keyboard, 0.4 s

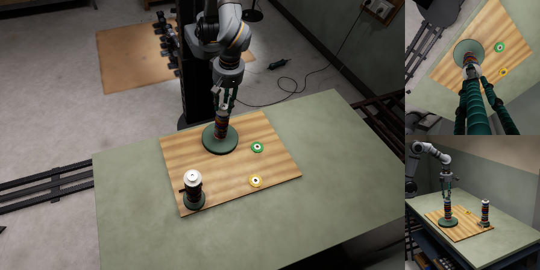R 85 660 577, 0 100 -1, 97 0 25, 41. Base. Camera 914, 0 83 56, 100 0 0

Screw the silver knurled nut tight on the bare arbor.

> q43
